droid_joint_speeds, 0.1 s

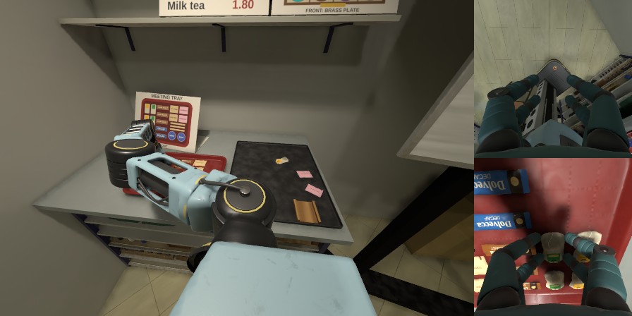R joints 93 16 106 50 77 79 117, 483 -595 820, 0 0 -100, 100 -2 0, 34, tips 19 -25 131, 19 25 131, -19 23 130, -19 -23 131. L joints 27 116 13 133 -44 101 0, 265 288 1070, 0 0 -100, 71 -70 0, 40, tips 19 28 131, 19 -28 131, -19 -28 131, -19 28 131. Torso joints 600. Base. Head -83 37. Camera 63 -87 1315, 9 -79 -60, -99 -12 0

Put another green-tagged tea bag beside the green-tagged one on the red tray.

[0.00, 0.00, 0.00, 0.00, 0.00, 0.00, 0.00, 0.65, 0.000, 0.000, 0.000, 0.000, 0.000, 0.000, 0.000, 0.000, 0.000, 0.000, 0.000, 0.000, 0.00, 0.00, 0.00, 0.00, 0.00, 0.00, 0.00, 0.64, 0.000, 0.000, 0.000, 0.000, 0.000, 0.000, 0.000, 0.000, 0.000, 0.000, 0.000, 0.000, 0.000, 0.000, 0.000, 0.00, 0.00, 0.00]
